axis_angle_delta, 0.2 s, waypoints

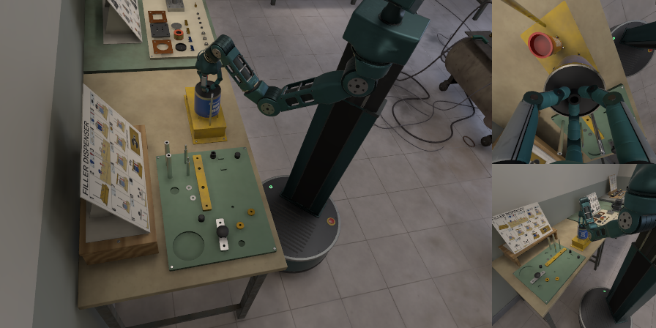R 138 -524 972, -1 2 -100, 27 96 1, 15, tips 0 -16 152, 14 8 153, -14 8 152. Base. Camera 1084 73 1974, -56 -22 -80, -51 85 13

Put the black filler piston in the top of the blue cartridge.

position: 0.0 0.0 0.0; gripper: 1.9; thumb: 0.0 -0.2 0.0; index: 0.1 0.1 0.0; middle: -0.2 0.1 0.0
